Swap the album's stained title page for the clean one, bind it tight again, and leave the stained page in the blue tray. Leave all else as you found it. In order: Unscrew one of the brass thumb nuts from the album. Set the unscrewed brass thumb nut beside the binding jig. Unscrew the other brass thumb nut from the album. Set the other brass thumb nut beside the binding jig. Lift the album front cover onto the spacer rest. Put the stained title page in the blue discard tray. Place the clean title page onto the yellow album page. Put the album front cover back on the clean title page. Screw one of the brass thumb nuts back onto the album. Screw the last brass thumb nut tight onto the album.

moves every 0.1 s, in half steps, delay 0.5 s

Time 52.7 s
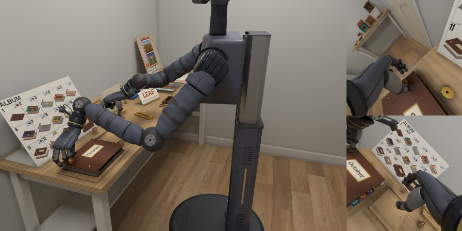C523 R422628542476597500403476501056t515511624i524582625m506582625r490540566l479539560e481605617 L391645473500600500551500586038t518484626i524432625m506432625r490460566l479461559e477619468

L521500525t494503501
L505502532t496506501
L493502531t499507501
R500502502 L488500528t502506501
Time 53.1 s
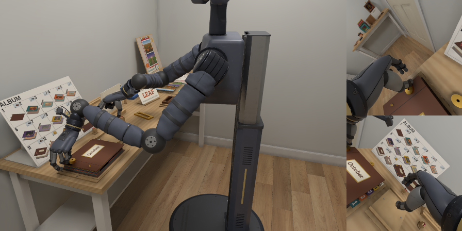C523 R422628541476597500403476501056t515511624i524582625m506582625r490540566l479539560e481605617 L393645467500600500550500587022t521469623i524432625m506432625r490460566l479461559e480621465

L491498523t506504501
L500498518t507501500
R500500498 Lt505499500
R500498498 L503500503t501499500
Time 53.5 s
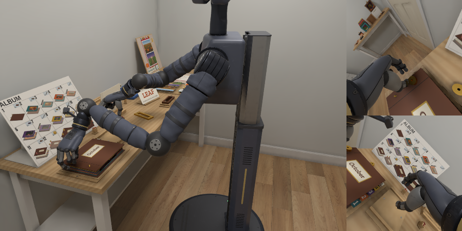C523 R422628541476597500403476501056t515511624i524582625m506582625r490540566l479539560e481605617 L397645472500600500550500586024t510470623i524432625m506432625r490460566l479461559e481622467

hold
Lt499499500
Lt499496500i500504500m500504500
Lt500495500i500505500
